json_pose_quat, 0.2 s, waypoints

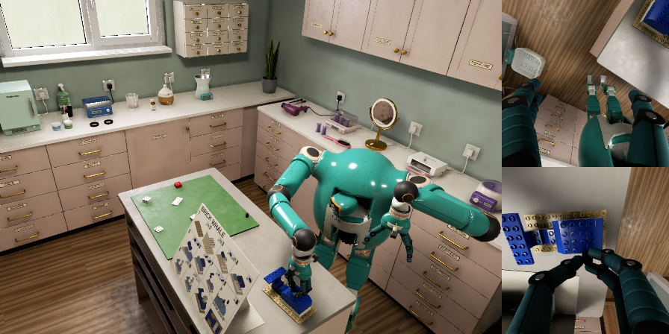R 596 -57 113, -1 0 -100, 39 92 -1, 3, tips 0 -11 145, 12 12 147, -12 6 146. L 399 184 266, 0 0 -100, 0 -100 0, 126, tips 0 75 145, 12 -74 147, -12 -74 147. Base. Camera 1460 160 1105, -78 -38 -50, -46 89 5
{"right": {"position": [0.596, -0.057, 0.113], "rotation": [0.005, -0.197, -0.980, 0.002], "gripper": 0.003, "thumb": [0.000, -0.011, 0.145], "index": [0.012, 0.012, 0.147], "middle": [-0.012, 0.006, 0.146]}, "left": {"position": [0.399, 0.184, 0.266], "rotation": [0.002, 1.000, 0.000, 0.000], "gripper": 0.126, "thumb": [0.000, 0.075, 0.145], "index": [0.012, -0.074, 0.147], "middle": [-0.012, -0.074, 0.147]}, "base": [0.000, 0.000, 0.000]}

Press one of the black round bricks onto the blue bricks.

{"right": {"position": [0.603, -0.048, 0.106], "rotation": [0.000, -0.193, -0.981, 0.001], "gripper": 0.000, "thumb": [0.000, -0.002, 0.142], "index": [0.012, -0.001, 0.142], "middle": [-0.012, 0.004, 0.146]}, "left": {"position": [0.399, 0.183, 0.266]}}
